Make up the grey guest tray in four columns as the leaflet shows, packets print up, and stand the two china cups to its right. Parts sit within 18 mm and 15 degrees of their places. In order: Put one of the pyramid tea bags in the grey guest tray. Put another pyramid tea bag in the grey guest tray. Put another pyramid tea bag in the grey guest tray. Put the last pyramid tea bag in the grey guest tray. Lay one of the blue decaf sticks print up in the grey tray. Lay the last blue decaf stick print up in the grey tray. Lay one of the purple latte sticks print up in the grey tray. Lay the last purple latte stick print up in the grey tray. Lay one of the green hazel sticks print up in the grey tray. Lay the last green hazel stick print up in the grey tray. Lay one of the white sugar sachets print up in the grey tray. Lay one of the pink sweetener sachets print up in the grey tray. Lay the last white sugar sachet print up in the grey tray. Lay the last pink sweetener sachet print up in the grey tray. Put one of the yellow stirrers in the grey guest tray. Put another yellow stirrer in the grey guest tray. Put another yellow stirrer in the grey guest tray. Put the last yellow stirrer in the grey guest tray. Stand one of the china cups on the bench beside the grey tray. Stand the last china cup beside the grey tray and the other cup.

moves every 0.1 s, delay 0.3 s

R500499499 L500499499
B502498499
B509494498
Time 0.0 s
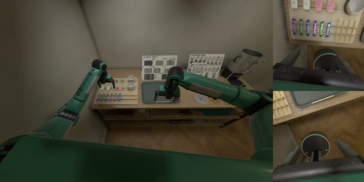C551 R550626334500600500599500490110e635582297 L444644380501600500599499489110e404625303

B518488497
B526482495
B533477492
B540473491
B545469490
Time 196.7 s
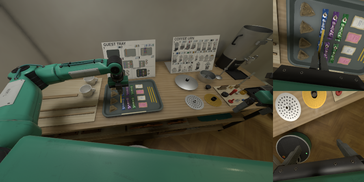C550 R637599300500600500600500490110e664551211 L482618345500600500599500511005e390568327

L549510513
L546515513e548504511
L541521512e543508507
L534526510e537514503
L521528506e523515500
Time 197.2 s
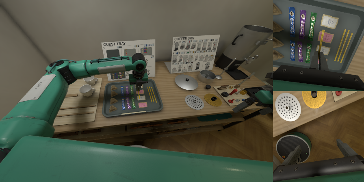C550 R637599300500600500600500490110e664551211 L510620353500600500599500511005e418570338

L508526502
L501519501
L499512500500499500500
L499505499
hold
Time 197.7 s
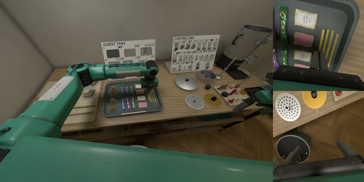C550 R637599300500600500600500490110e664551211 L526634357500600500599500511005e434576340

hold
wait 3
L498499499
hold
hold
L499499500
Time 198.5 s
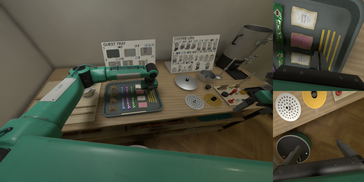C550 R637599300500600500600500490110e664551211 L526637357500600500599500512005e434578339

hold
L499499499500500500510
L499499499500500500505
hold
hold
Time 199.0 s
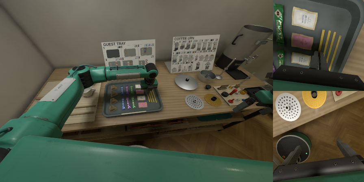C550 R637599300500600500600500490110e664551211 L526637357500600500599500512005e434578339

hold
L500497499
L499494499
L498485499
L496477500500501500500
L486470500500506500500
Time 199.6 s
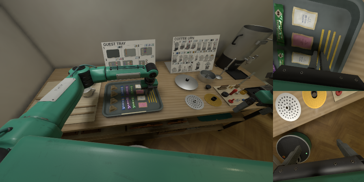C550 R637599300500600500600500490110e664551211 L526637357500600500599500512010e434578339

L473469499500510500500
L461472500500513500500e463482497
L454478500500515500540
L451484500500516500540
L449489499499516500540
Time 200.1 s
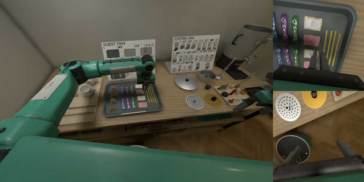C550 R637599300500600500600500490110e664551211 L517623357500600500600500501010e427572340

L447493499499516500540
L447497500500516500540e455494481
L448499500500515501527
L448499500500515501500
L448500500500516500500
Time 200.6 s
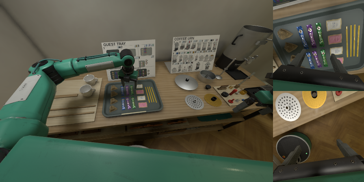C550 R637599300500600500600500490110e664551211 L490617358501600500596499471087e402567334

L447500499499516500500
L447499499499515500500
L447499500500515500500e467495470
L447500500500516501500e467494468
L448500499500516501500e473494470
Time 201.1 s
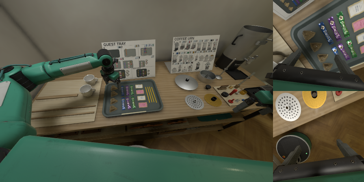C550 R637599300500600500600500490110e664551211 L462617358500600500583499444104e379565320

L447499500500516500500e474495468
L448499500500515500500e476495468
L451499499500514500500
L456499500500513500500
L466499500500511500500
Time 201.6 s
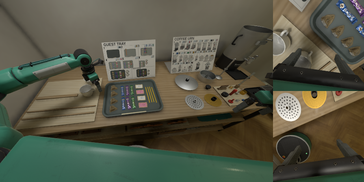C550 R637599300500600500600500490110e664551211 L433617359500600500562500422104e362562302

L475499499500508501500
L486499499500504501500
hold
hold
L500500499
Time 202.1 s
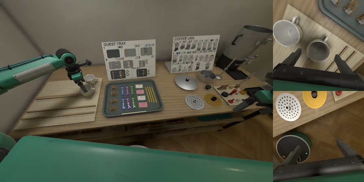C550 R637599301500600500600500490110e665551212 L414616359500600500545500411104e353560289

hold
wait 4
L501511500500502500500
L501523501500504500500
L500528500
L500525499
